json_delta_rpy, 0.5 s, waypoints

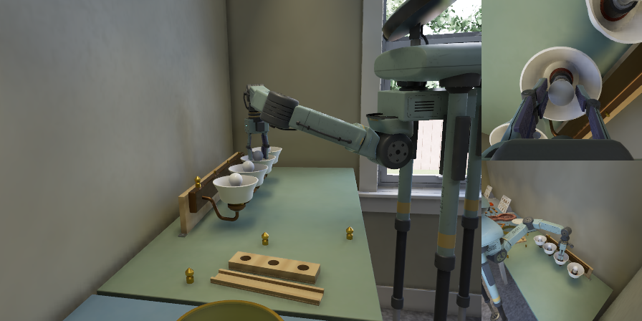R 613 -334 162, 0 0 -100, 95 32 0, 50. Base. Camera 678 1121 454, 0 -98 -21, -100 1 -5

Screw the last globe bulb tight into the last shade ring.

{"arm": {"position": {"x": 0.1, "y": 0.3, "z": 0.3}, "rotation": {"roll": -0.1, "pitch": -0.1, "yaw": 65.7}}}
